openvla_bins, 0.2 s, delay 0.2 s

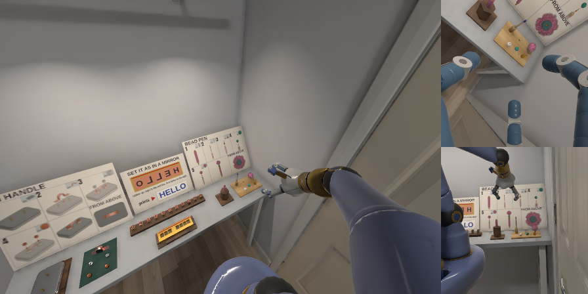R 206 137 574, -30 22 93, 75 -55 37, 78, tips 0 -52 147, 39 22 147, -39 22 147. Base. Camera 729, 0 -82 -58

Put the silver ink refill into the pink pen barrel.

110 120 161 110 122 96 78 128 135 127 123 125 127 133 125 127 128 128 128
